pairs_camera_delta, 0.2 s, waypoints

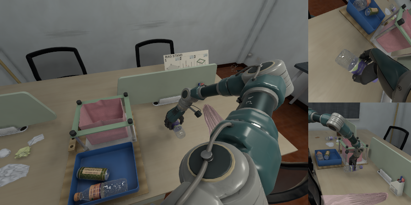R 132 138 792, 19 63 75, -91 40 -10, 52, tips 16 15 124, 21 82 125, 4 82 125, -12 82 122, -27 78 109. Base. Head -50 45. Camera 1514, 0 -70 -71

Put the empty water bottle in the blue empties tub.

position x=+0 y=-14 z=-14 rotation rx=-0.1 ry=+0.1 rz=+0.2 grip=-15 thumb thumb_x=+0 thumb_y=+15 thumb_z=-2 index index_x=+0 index_y=-10 index_z=-1 middle middle_x=+0 middle_y=-5 middle_z=-1 ring ring_x=+0 ring_y=-3 ring_z=+0 little little_x=+0 little_y=+0 little_z=+0 | base forward=+0 left=+0 turn_left=+0.0 | head pan=+0.1 tilt=+0.0
